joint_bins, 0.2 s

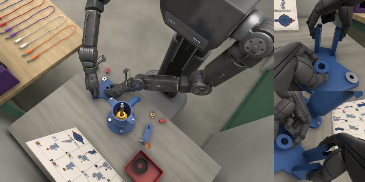R joints 18 52 -53 97 58 -32 -35, 439 -215 68, 18 -10 -98, 46 89 0, 53, tips 12 7 105, 20 73 105, 5 73 105, -9 35 47, -18 35 43. L joints 6 -2 -58 69 -31 -24 100, 372 -181 25, 3 -70 -72, -100 -4 0, 12, tips 12 -24 104, 13 -61 105, 5 -37 53, -9 -35 47, -18 -35 43. Torso joints 815. Base. Camera 616 144 962, -34 -20 -92, -68 73 9

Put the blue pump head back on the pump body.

128 131 130 134 126 125 132 122 128 128 128 128 128 128 128 128 128 128 128 128 128 128 128 131 133 121 137 131 120 132 0 128 128 128 128 128 128 128 128 128 128 128 128 128 128 128 128 128 128 128
